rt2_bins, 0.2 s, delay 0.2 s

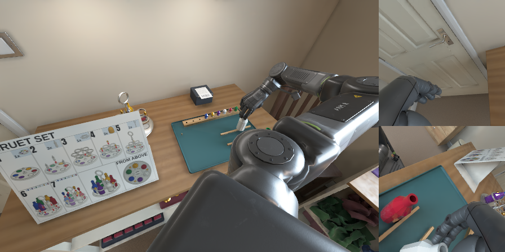R 120 -649 130, 17 -6 -98, 33 95 -1, 13, tips 15 30 124, 24 58 125, 6 60 125, -10 40 59, -21 41 53. L 564 210 459, 0 0 -100, -100 0 0, 96, tips 15 12 123, 21 -106 124, 4 -106 125, -13 -107 122, -28 -104 102. Base. Head -54 46. Camera 50 -67 603, 39 -56 -73, -81 -59 2

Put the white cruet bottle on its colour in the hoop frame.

0 159 148 133 127 128 139 254 128 128 128 128 128 128 128 127 128 128 129 127 128 128 127 128 128 128 128 128 128 0 128 128 128 128 128 128 128 128 128 128 128 128 128 128 128 128 128 128 128 128
